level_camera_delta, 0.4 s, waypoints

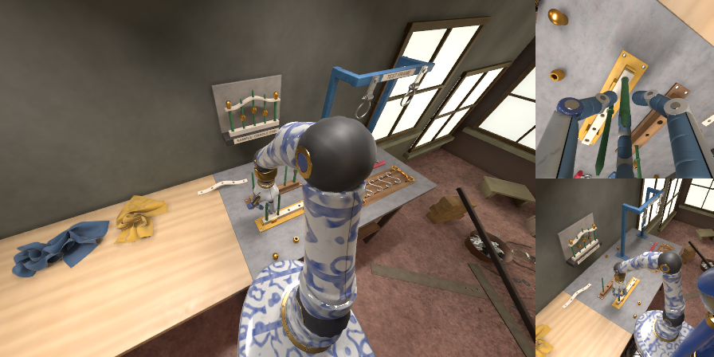R -4 604 417, 1 100 0, -44 0 90, 24, tips 0 -20 147, 17 10 147, -17 10 147. Base. Camera 728, 0 72 69, 100 0 0

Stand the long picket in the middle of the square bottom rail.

R493452512500500500501t500500500i501500500m501500500
